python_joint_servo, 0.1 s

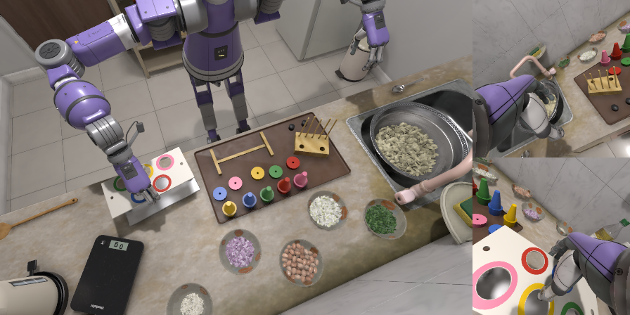R joints 84 84 -71 107 75 -51 18, 477 -381 133, 0 0 -100, 99 16 0, 70, tips 15 2 125, 24 87 125, 6 87 125, -10 43 56. L joints 84 113 -52 131 -89 63 -151, 333 401 267, 0 0 -100, -100 -7 0, 60, tips 15 -9 124, 24 -85 126, 6 -85 125, -10 -40 66. Torso joints 493. Base. Camera 806 -199 855, -42 13 -90, 34 94 -2
right.servo_j([1.462, 1.460, -1.241, 1.871, 1.315, -0.882, 0.313])
right.gripper.move(0.070)
right.move_thumb(0.015, 0.002, 0.125)
right.move_index(0.024, 0.087, 0.125)
right.move_middle(0.006, 0.087, 0.125)
right.move_ring(-0.010, 0.043, 0.056)
left.servo_j([1.469, 1.979, -0.906, 2.286, -1.556, 1.103, -2.641])
left.gripper.move(0.060)
left.move_thumb(0.015, -0.009, 0.124)
left.move_index(0.024, -0.085, 0.126)
left.move_middle(0.006, -0.085, 0.125)
left.move_ring(-0.010, -0.040, 0.066)
torso.move(0.493)
base.move(0.000, 0.000, 0.000)

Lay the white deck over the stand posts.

right.servo_j([1.453, 1.458, -1.245, 1.870, 1.306, -0.871, 0.318])
right.gripper.move(0.056)
right.move_thumb(0.016, 0.018, 0.125)
right.move_index(0.023, 0.078, 0.125)
right.move_middle(0.006, 0.079, 0.124)
left.move_index(0.024, -0.084, 0.126)
left.move_middle(0.007, -0.085, 0.126)
